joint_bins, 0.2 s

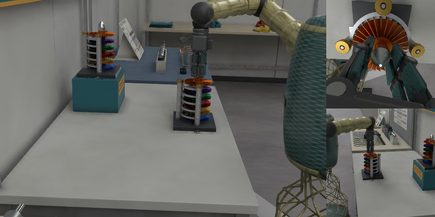R joints 131 63 63 132 -70 -87 -111, 518 -253 222, 0 0 -100, -7 -100 0, 31. Torso joints 565. Base. Camera 365 1388 579, 17 -94 -30, -98 -19 3

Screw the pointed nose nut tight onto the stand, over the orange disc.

133 127 123 129 128 130 205 1 128 128 128 128
